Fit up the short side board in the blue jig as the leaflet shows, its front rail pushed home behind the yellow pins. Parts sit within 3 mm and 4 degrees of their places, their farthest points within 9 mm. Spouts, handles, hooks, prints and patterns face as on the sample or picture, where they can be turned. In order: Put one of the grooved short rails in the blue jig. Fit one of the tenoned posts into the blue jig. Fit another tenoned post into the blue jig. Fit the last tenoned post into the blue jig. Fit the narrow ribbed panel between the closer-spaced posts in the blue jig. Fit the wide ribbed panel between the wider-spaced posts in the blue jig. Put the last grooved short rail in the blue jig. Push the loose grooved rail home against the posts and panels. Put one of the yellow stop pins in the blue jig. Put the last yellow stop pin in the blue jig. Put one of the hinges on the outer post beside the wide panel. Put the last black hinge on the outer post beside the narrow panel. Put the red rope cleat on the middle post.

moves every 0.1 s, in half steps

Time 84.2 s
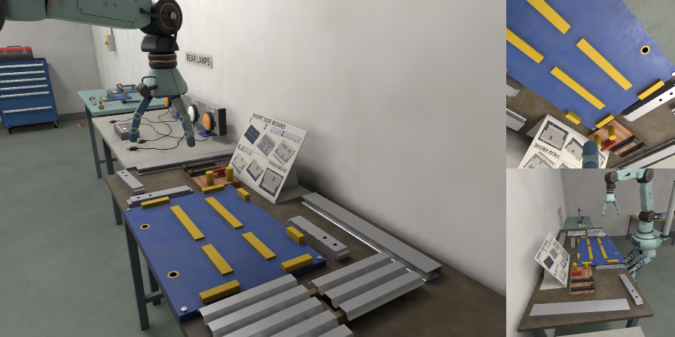C521 R453560459500600499431500572142t500418647i571541647m429541647e397493393

hold
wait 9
B503501500
B511503500
B523506500
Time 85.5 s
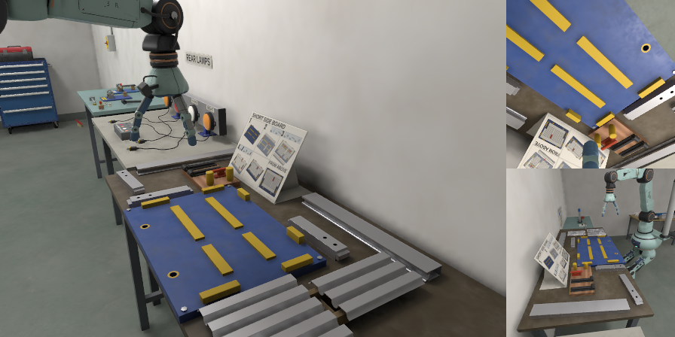C521 R454560461500600500431500572142t500418647i571541647m429541647e398493394

B535510500
B544513500
B551514499
B557516499
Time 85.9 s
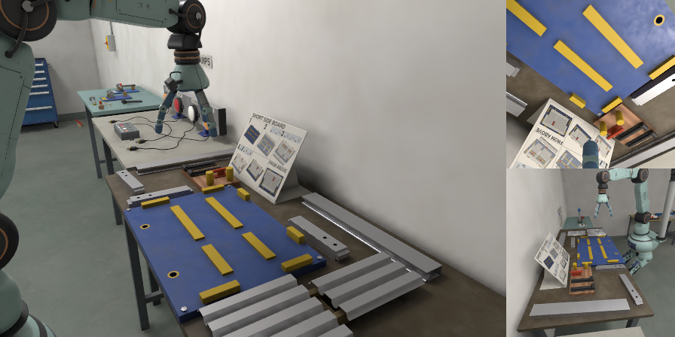C521 R463560477500600500431500572142t500418647i571541647m429541647e407493411

B561517500
B563518500
B562517500
B559516500
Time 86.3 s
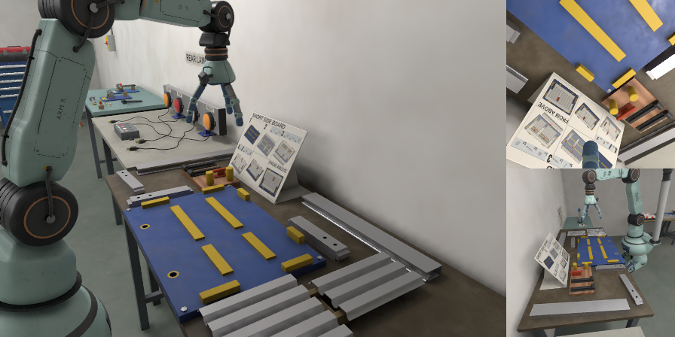C521 R479560504500600499431500572142t500418647i571541647m429541647e422493435

B555515500
B548514499
B540512499
B529508500
